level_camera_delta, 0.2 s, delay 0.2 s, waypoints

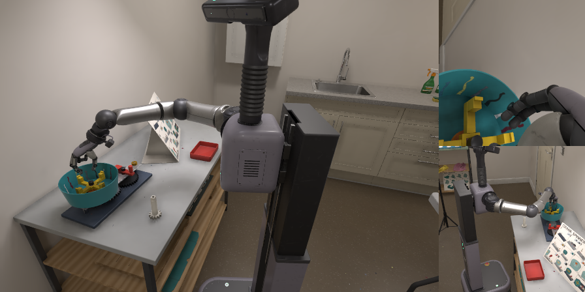R -467 505 732, 0 100 0, -91 0 -42, 28, tips 13 19 104, 20 59 105, 5 61 104, -9 33 55. Base. Camera 688, 2 47 88, 100 -3 0

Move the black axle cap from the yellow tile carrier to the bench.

R501528501500500500504t500498501i500502500m500501501r500500500 B500500501
